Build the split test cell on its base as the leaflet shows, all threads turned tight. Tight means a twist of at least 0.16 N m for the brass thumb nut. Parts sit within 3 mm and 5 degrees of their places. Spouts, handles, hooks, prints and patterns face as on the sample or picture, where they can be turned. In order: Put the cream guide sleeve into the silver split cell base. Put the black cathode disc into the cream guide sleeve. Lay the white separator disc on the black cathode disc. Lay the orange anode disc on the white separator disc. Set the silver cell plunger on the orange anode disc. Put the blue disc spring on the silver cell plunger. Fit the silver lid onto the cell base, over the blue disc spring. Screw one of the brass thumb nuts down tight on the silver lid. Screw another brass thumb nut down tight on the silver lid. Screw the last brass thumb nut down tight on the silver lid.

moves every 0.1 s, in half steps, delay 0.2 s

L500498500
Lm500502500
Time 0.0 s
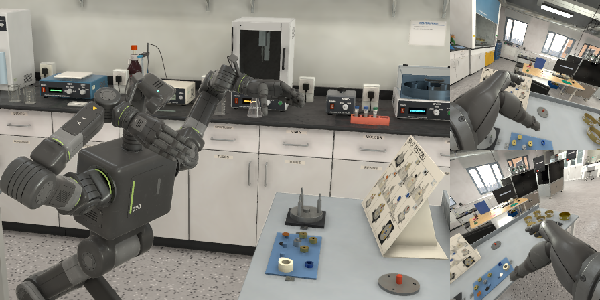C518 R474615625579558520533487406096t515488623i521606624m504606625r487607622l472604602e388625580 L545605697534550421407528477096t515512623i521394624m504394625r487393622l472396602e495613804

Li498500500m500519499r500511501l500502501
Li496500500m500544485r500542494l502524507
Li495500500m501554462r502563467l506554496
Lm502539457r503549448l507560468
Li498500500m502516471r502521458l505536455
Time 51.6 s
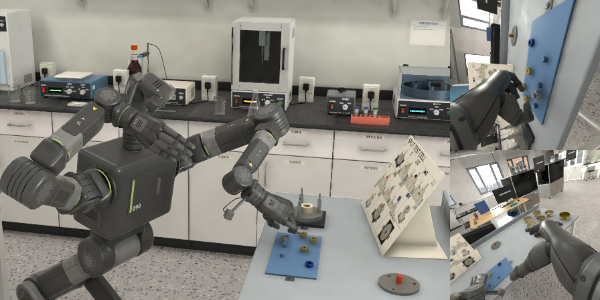C518 R474615624579558520533487406096t515488623i521606624m504606625r487607622l472604602e388624580 L548696675538580547422500562016t517475606i517431607m506457574r490460566l479461560e541627734

L500508500
L500518500
L499530503
L499534503
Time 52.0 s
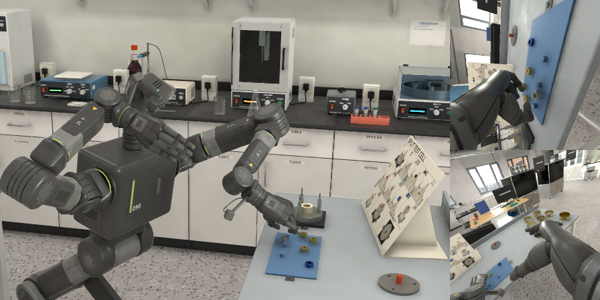C518 R474615624579558520533487406096t515488623i521606624m504606625r487607622l472604602e388624580 L549698674538580547422500562016t517475606i517431607m506457574r490460566l479461560e541628734

L499530503
L501520502t500497500i500503500
L501510502t500495500i500505500
hold
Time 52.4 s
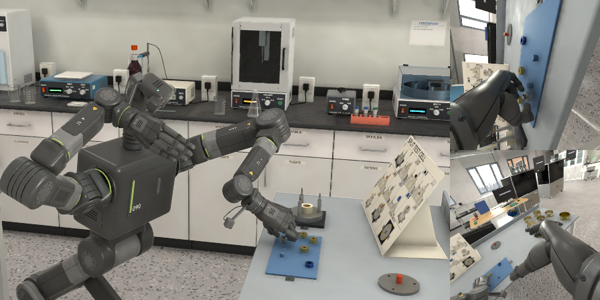C518 R474615624579558520533487406096t515488623i521606624m504606625r487607622l472604602e388624580 L549704675538580547422500562015t517475606i517432607m506457574r490460566l479461560e543631732

Li501505500
Lt500503500i500501500
Lt500500499i500502499m500500499r500500499l500500499
Lt500498498i500502498m500500497r500500497l500500497
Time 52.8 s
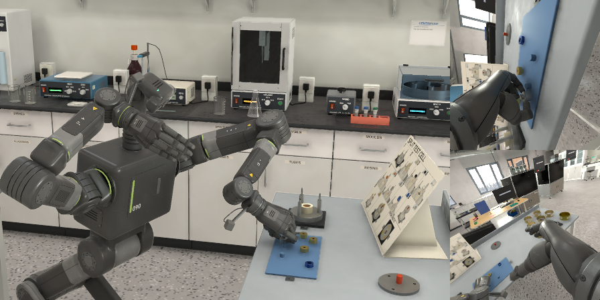C518 R474615624579558520533487406096t515488623i521606624m504606625r487607622l472604602e388624580 L549704675538580547422500562011t517472607i518436608m506457574r490460566l479461560e543632732

Li501503499
L498492501t501497499i501504499m500500497r500500497l501500497
L498480501m500500497r500500497
L501460506i500504499m500500497l500500498e492476514
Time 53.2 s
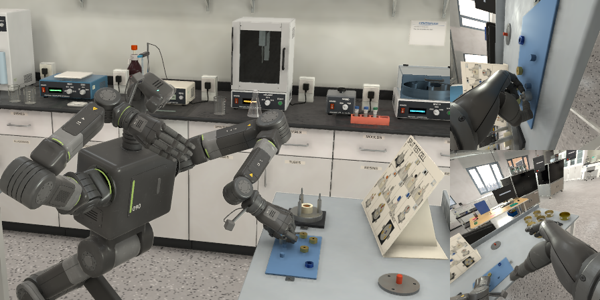C518 R474615624579558520533487406096t515488623i521606624m504606625r487607622l472604602e388624580 L549704675538580547422500562009t517471605i518437607m507457571r490460563l479461557e543632732

L504440514m500500497r500500497l500500498e490466531
L513428530m500500497l500499498e490464554
L523426552e491468584
L534430571500502500500t499498499i501505498m500499498r500499499l500499499
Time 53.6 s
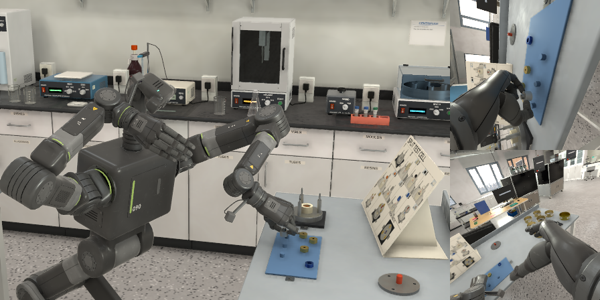C518 R474615624579558520533487406096t515488623i521606624m504606625r487607622l472604602e388624580 L550695677538580547422500562009t518470606i518437608m507457567r490460559l479460554e541626738

L539434584
L543442591500502500500
L545446594r500499499l500500499
L545460594500502500500e472528620
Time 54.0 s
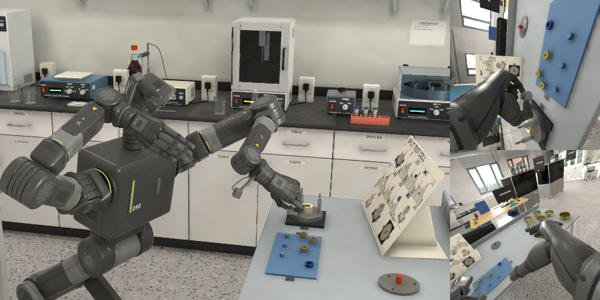C518 R474615624579558520533487406096t515488623i521606624m504606625r487607622l472604602e388624580 L557682692538580546423500563009t518470606i518437608m507456565r490459559l478459553e539625760

L546476596
L544494597502502499500
L546506596
L539510584
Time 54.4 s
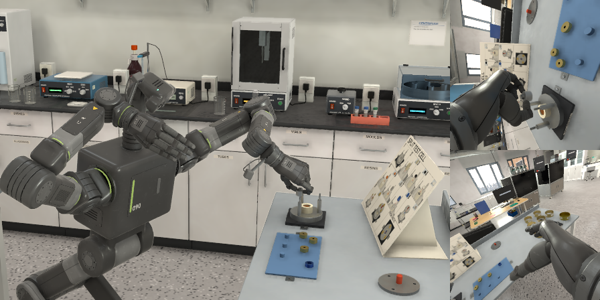C518 R474615624579558520533487406096t515488623i521606624m504606625r487607622l472604602e388624580 L566677710539580546423500564009t517470606i518437608m507456565r490458558l478459552e533633782

L529508562
L516502535500502500500
L505498513
L501498502
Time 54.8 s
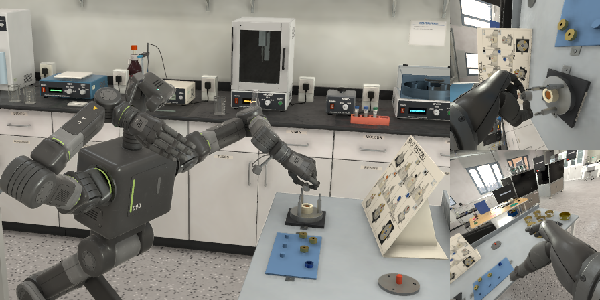C518 R474615625579558520533487406096t515488623i521606624m504606625r487607622l472604602e388624580 L573679723539580546424500565009t517470606i518437608m507456565r490458558l478459552e528644795

hold
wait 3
L497496499
L496496498
hold
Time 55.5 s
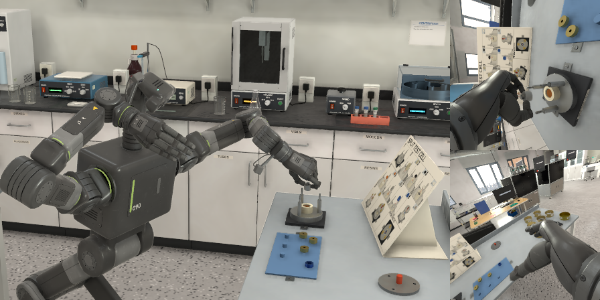C518 R474615624579558520533487406096t515488623i521606624m504606625r487607622l472604602e388624580 L573679723539580546424500565009t517470606i518437608m507456565r490458558l478459552e528644795

hold
hold
L498512501
L498526501
L498546501
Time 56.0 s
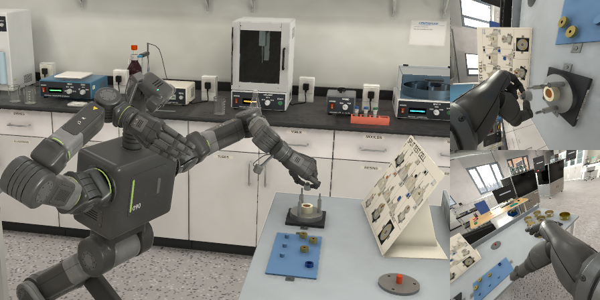C518 R474615624579558520533487406096t515488623i521606624m504606625r487607622l472604602e388624580 L573680723539580545424500565009t517470606i518437608m507456565r490458558l478459552e528644795

L497556499
L498556501
L498544501
L497526499
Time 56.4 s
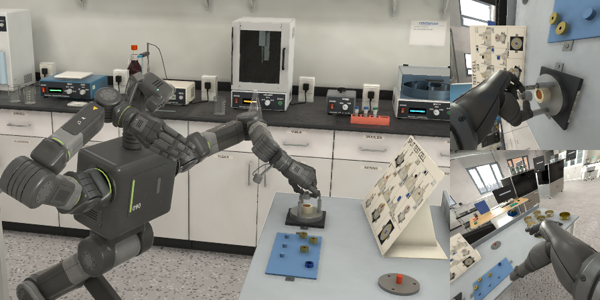C518 R474615624579558520533487406096t515488623i521606624m504606625r487607622l472604602e388624580 L573690723539580546424500565009t518470606i518437608m507456565r490458558l478459552e528647795

L497514499
L497506499
hold
hold
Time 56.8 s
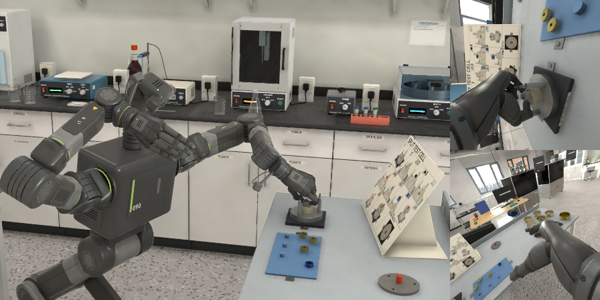C518 R474615624579558520533487406096t515488623i521606624m504606625r487607622l472604602e388624580 L573694723539580545424500565009t517470606i518437608m507456565r490458558l478459552e528648795

hold
L497498499t500499500i500503499
L497496499t501500500i500501500
Lt500501500i500499500
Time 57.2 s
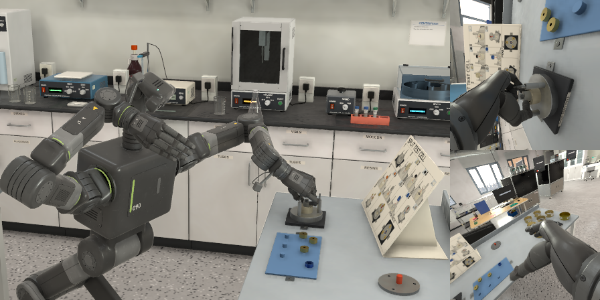C518 R474615624579558520533487406096t515488623i521606624m504606625r487607622l472604602e388624580 L573694723539580545424500565009t517470606i518436608m507456565r490458558l478459552e528648795

L498494501t500502500i500499500
L500486500t500503500i500498499
L500472500t500503500i500498499
L497444499
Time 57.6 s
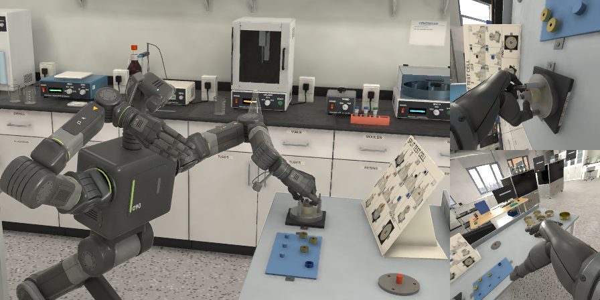C518 R474615624579558520533487406096t515488623i521606624m504606625r487607622l472604602e388624580 L572693723539580545424500565012t517472606i517434608m507456565r490458558l478459552e528648795

L498420497i500498500m500501504r500501503l500500502
L496414481501500497500i500499500m500500506r500501504l501502503
L494422462t500501500i500498500m500500506l501501505
L490452430m500500505r500500502l500500503
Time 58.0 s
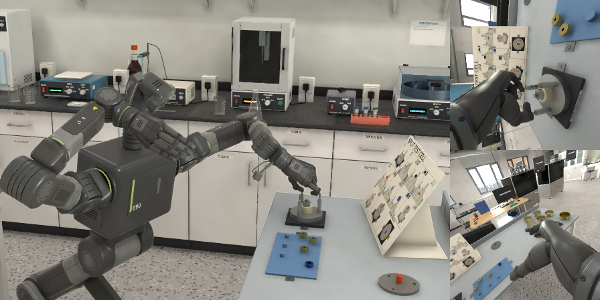C518 R474615625579558520533487406096t515488623i521606624m504606625r487607622l472604602e388624580 L572681722540580545424500565015t517474606i517432608m507457568r490459560l478460554e529645794

L488480403503500498500t500501500r500500502l500500503
L486506383m500500502r500500502
L486518379503502498500r500500502l500500502e540448373
L485526377502502496500r500500502e532458368
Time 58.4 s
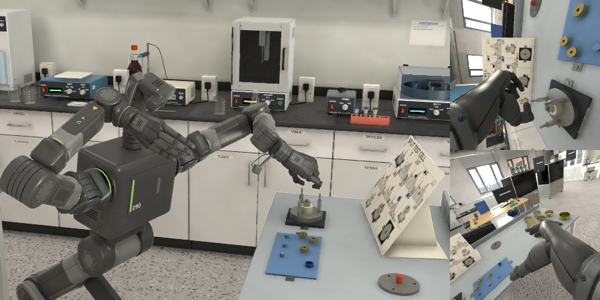C518 R474615624579558520533487406096t515488623i521606624m504606625r487607622l472604602e388624580 L571675706540578547424500565017t517475606i517430608m507457573r490459563l479461558e536634778

L484532380502502496500r500500502l500500501
L484536380502502496500m500500501
L485538382502502496500
L486538383502502496500e502504367
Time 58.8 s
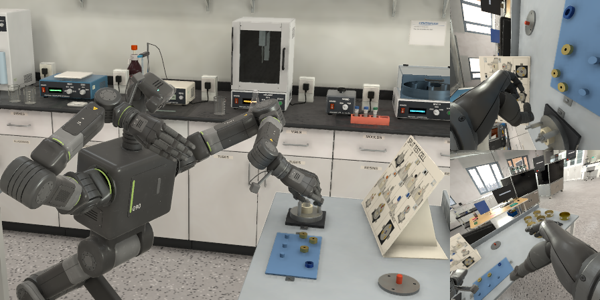C518 R474615624579558520533487406096t515488623i521606624m504606625r487607622l472604602e388624580 L568681682542577548425500566017t517475606i517430608m507456574r490459566l478461559e542628751

L485536382502502496500
L485536382
L483536383501502497500
L486538392501504497500e476530389
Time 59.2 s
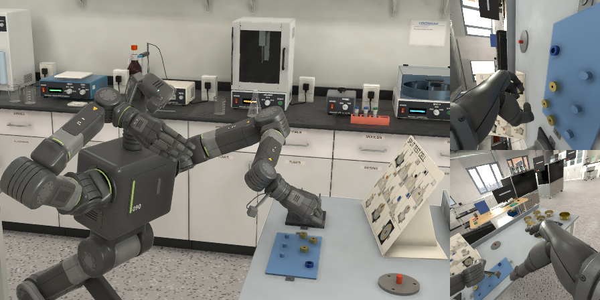C518 R474615624579558520533487406096t515488623i521606624m504606625r487607622l472604602e388624580 L565689659544575550425500566017t517475606i517430608m507456575r490459566l478461559e541630726

L488536408502504496500e472530403
L493530435e476522431
L495520464e487520461
L499512487e495512484
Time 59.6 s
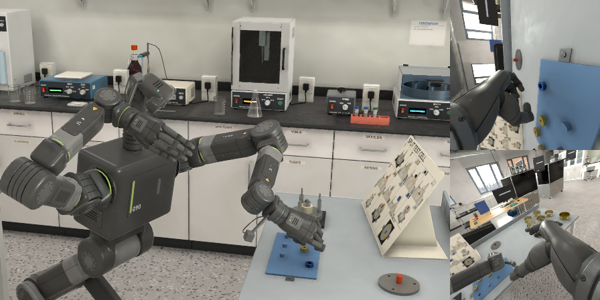C518 R474615624579558520533487406096t515488623i521606624m504606625r487607622l472604602e388624580 L563696640546573551426500567017t517475606i517430608m507456575r490459566l478461559e536636707

hold
L499498503
hold
hold
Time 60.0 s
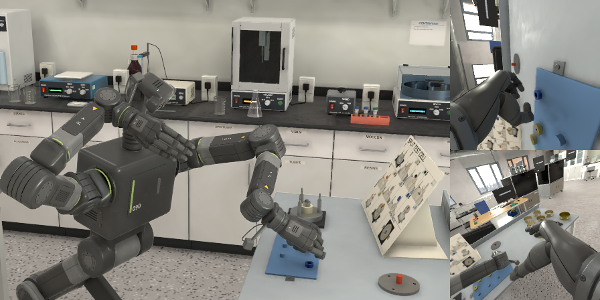C518 R474615624579558520533487406096t515488623i521606624m504606625r487607622l472604602e388624580 L563698638546573550426500568017t517475606i517430608m507456575r490459566l478461559e535637705

hold
hold
L501498506
hold
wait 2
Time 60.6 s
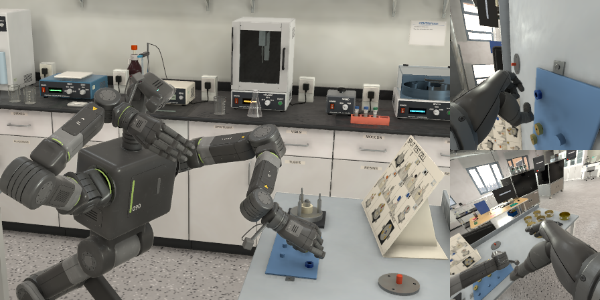C518 R474615624579558520533487406096t515488623i521606624m504606625r487607622l472604602e388624580 L563697638546573550426500568017t517475606i517430608m507456575r490459566l478461559e535637705

L501506502
L501516502
L501528502
L501532502
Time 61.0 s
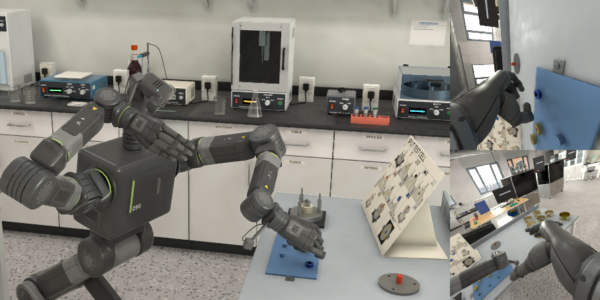C518 R474615624579558520533487406096t515488623i521606624m504606625r487607622l472604602e388624580 L563699638546573550426500568017t517475606i517430608m507456575r490459566l478461559e536638705

L499530503
L500524504
L500512504
L501506502
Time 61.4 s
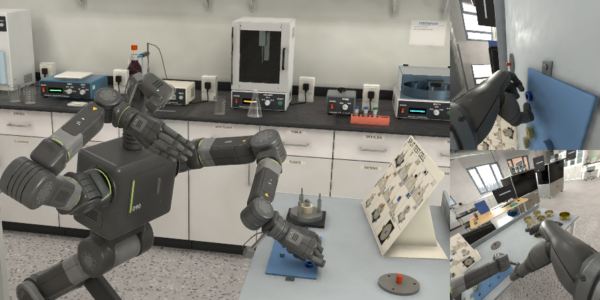C518 R474615624579558520533487406096t515488623i521606624m504606625r487607622l472604602e388624580 L563705638546573550426500568017t517475606i517430608m507456575r490459566l478461559e536641704

hold
L499500503
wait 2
Li499501500
Lt500495500i500505500
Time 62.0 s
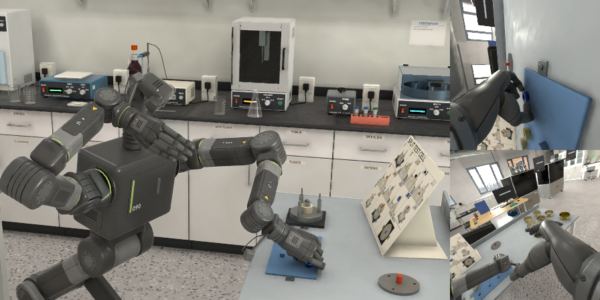C518 R474615624579558520533487406096t515488623i521606624m504606625r487607622l472604602e388624580 L563706638546573550426500568017t517475606i517431608m507456575r490459566l478461559e536642704

hold
Lt501496500i501505500
Li501505500
Lt500503500i500501500
Lt500501499i500501499m500500497r500500498l501500498
L499500503r500500497
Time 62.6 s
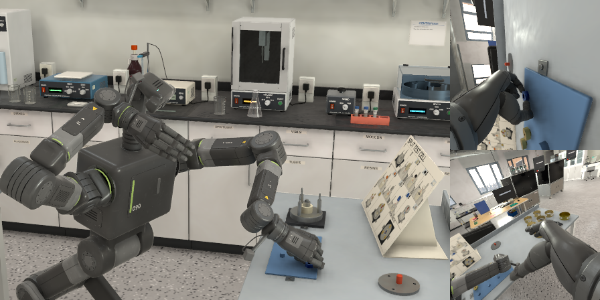C518 R474615624579558520533487406096t515488623i521606624m504606625r487607622l472604602e388624580 L563706638546573550426500568010t517471606i518436608m507456575r490459566l478461559e536642704

Lt500497499i500503499m500500497l501500497
Lm500500497r500500497
Lm500500497l500500498
Lt500499500m500500497r499499498l500499498
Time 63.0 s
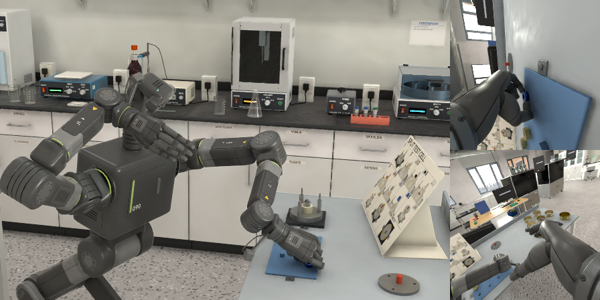C518 R474615624579558520533487406096t515488623i521606624m504606625r487607622l472604602e388624580 L563706638546573550426500568010t517472606i518436607m507456571r490459563l479461557e536642704

L499496503
L499486503
L500470504
L502448515e500468516
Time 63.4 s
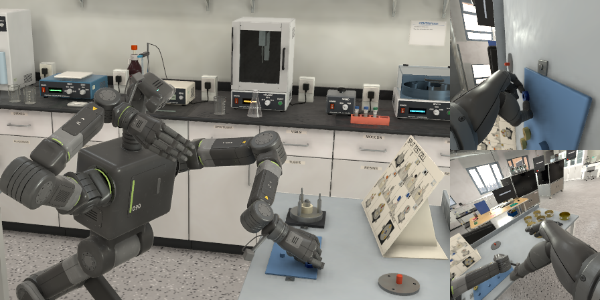C518 R474615624579558520533487406096t515488623i521606624m504606625r487607622l472604602e388624580 L563706638546573550426500568010t517471606i518436607m507456568r490459560l479460555e536642704

L504434530e504458530
L506432559e511452556
L510442585500498500500
L511452607
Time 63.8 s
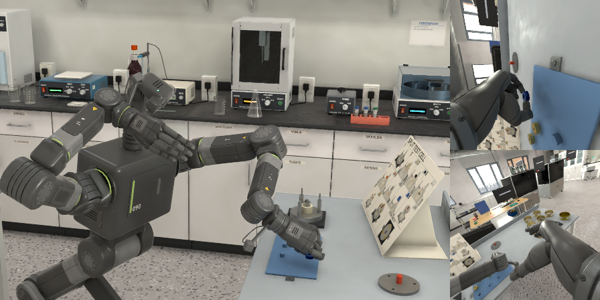C518 R474615624579558520533487406096t515488623i521606624m504606625r487607622l472604602e388624580 L564696642546573550426500568010t517471606i518436607m507456568r490459560l479460555e537635710

L512458618
L513460619500498500500
L514460621e505478617
L513460622
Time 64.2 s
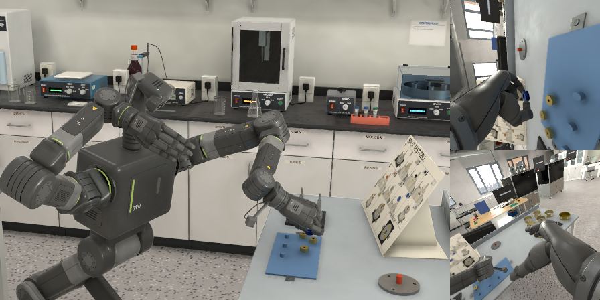C518 R474615624579558520533487406096t515488623i521606624m504606625r487607622l472604602e388624580 L566687662546573550426500567010t517471606i518436607m507456568r490459560l479460555e542629731

L512462620501498502500
L512464620
L513468619e479510623
L513480619500496500500
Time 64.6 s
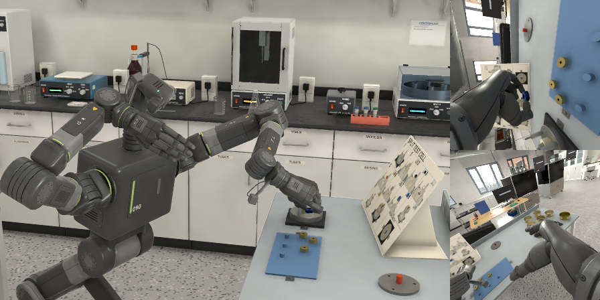C518 R474615624579558520533487406096t515488623i521606624m504606625r487607622l472604602e388624580 L569680685546573550425500567010t517471606i518436607m507456568r490459560l479460555e541628756

L512494618
L512510618
L512516609
L509516587502498499500
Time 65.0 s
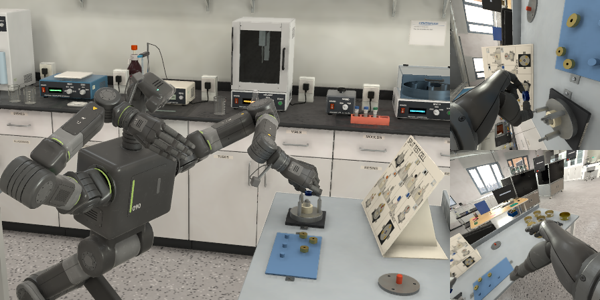C518 R474615624579558520533487406096t515488623i521606624m504606625r487607622l472604602e388624580 L571677708545574551424501566010t517471606i518436607m507456568r490459560l479460555e535635780

L504510560
L500504528
hold
L499498498
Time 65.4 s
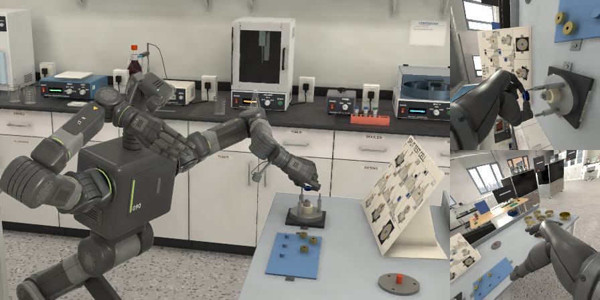C518 R474615625579558520533487406096t515488623i521606624m504606625r487607622l472604602e388624580 L573680723545573551424501565010t517471606i518436607m507456568r490459560l479460555e529644793

hold
hold
hold
hold
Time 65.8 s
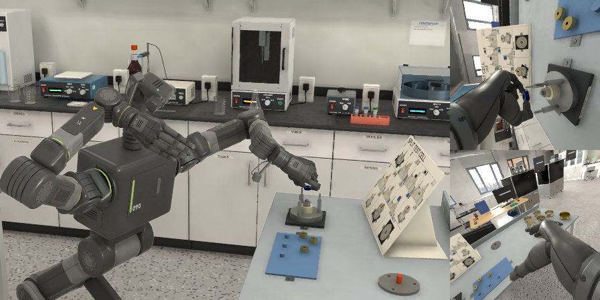C518 R474615624579558520533487406096t515488623i521606624m504606625r487607622l472604602e388624580 L573681723545573552424500565010t517471606i518436607m507456568r490459560l479460555e530644793

L497498499
L496498498
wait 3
L498508501
L498522501
L498536501
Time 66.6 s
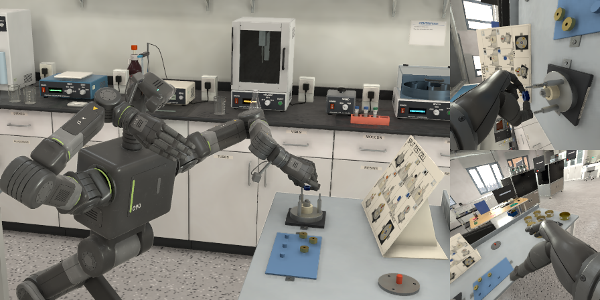C518 R474615624579558520533487406096t515488623i521606624m504606625r487607622l472604602e388624580 L573681723545573552424500565010t517471606i518436607m507456568r490459560l479460555e530644793

L498542501
L497536499
L499526498
L499516498
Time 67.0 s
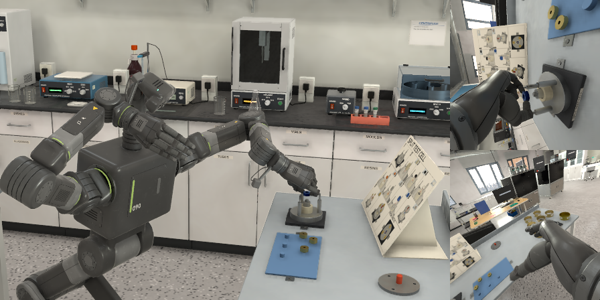C518 R474615624579558520533487406096t515488623i521606624m504606625r487607622l472604602e388624580 L573688723545573552424500565010t517471606i518436607m507456568r490459560l479460555e530646793

L498510501
L498504501
hold
hold
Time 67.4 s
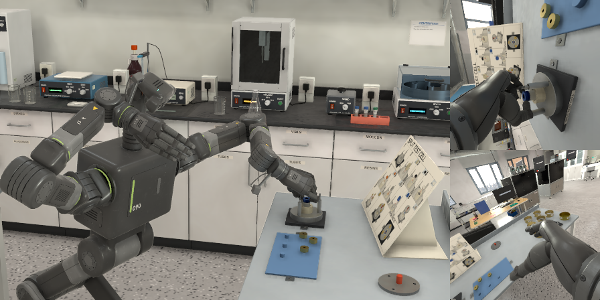C518 R474615624579558520533487406096t515488623i521606624m504606625r487607622l472604602e388624580 L573691723545573552424500565010t517471606i518436607m507456568r490459560l479460555e530647793

hold
Li500501500
Li500501500
L500494500t500501500i500499500
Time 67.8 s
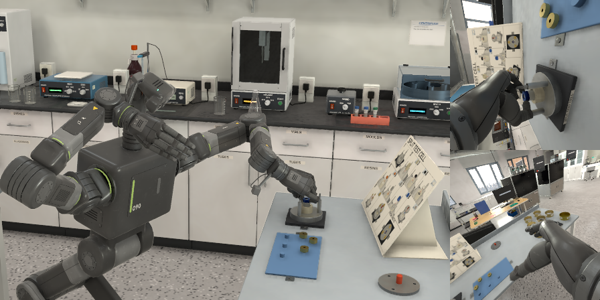C518 R474615624579558520533487406096t515488623i521606624m504606625r487607622l472604602e388624580 L573691723545573552424500565010t517471606i518436607m507456568r490459560l479460555e530647792

L500492500t500502500i500498500
L497488499t500503500i500498499
L497484499i500498500
L497466499i500498500m500500502r500500502l500500502
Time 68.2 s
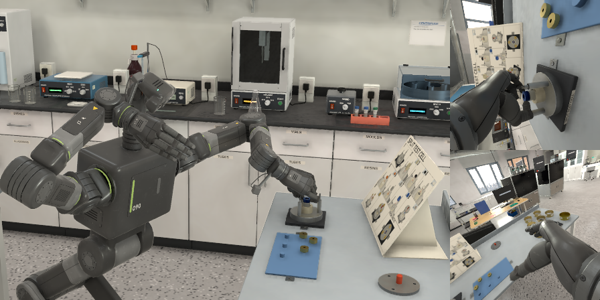C518 R474615624579558520533487406096t515488623i521606624m504606625r487607622l472604602e388624580 L573691723545573552424500565012t517473606i518434608m507456568r490459560l479460555e530647793

L498448501m500500504l500501503
L498432501m500500505r500500502l500502503
L500426500r500500502l501501503
L500438500m500500502r500500502
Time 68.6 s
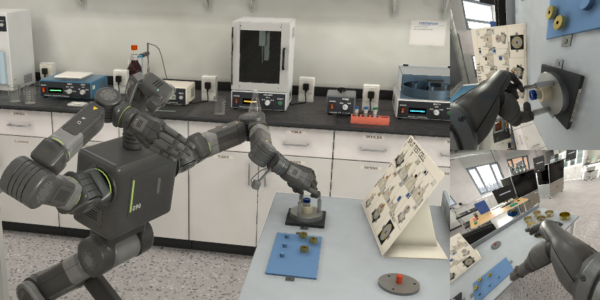C518 R474615624579558520533487406096t515488623i521606624m504606625r487607622l472604602e388624580 L573684723545573552424500565015t517474606i518432608m507457571r490459562l478460557e530645793

L497456499r500500502
Lm500500501
L497490499r500501501
Lr500501501
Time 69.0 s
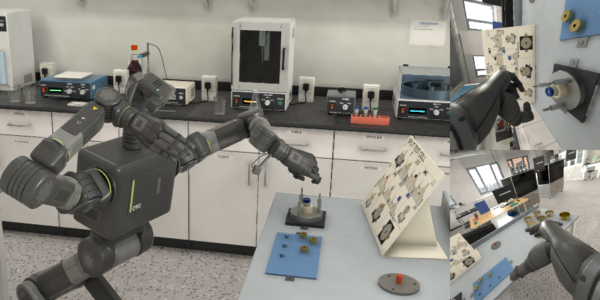C518 R474615624579558520533487406096t515488623i521606624m504606625r487607622l472604602e388624580 L573673723545573552424500565015t517474606i518432608m507457573r490459565l479461559e530643792

hold
hold
B502500496
B508499483
B517497465
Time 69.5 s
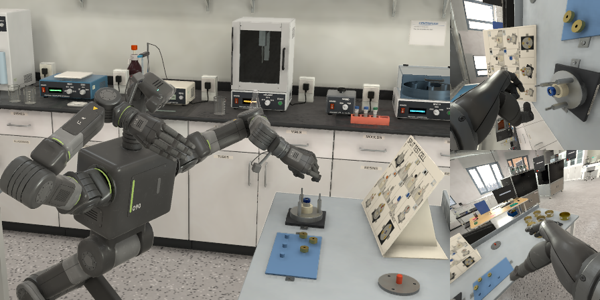C518 R474615624579558520533487406096t515488623i521606624m504606625r487607622l472604602e388624580 L573673723545573552424500565015t517474606i518432608m507457574r490460566l479461559e530643792

L504500495501500502500 B524495449
B529494439
B531493436
B530494438
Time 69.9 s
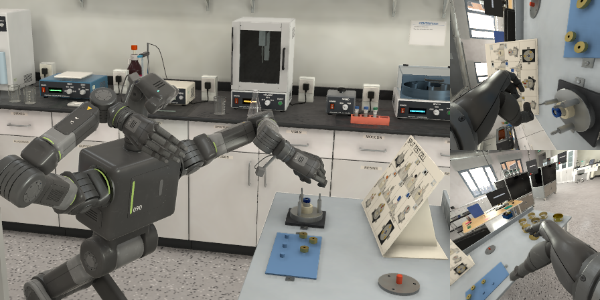C518 R469614614581558510522487403096t515488623i521606624m504606625r487607622l472604602e377624579 L579673700550573546432500573015t517474606i518432608m507457574r490460566l479461559e547643769

B526495445
B518496460
B510497477
hold
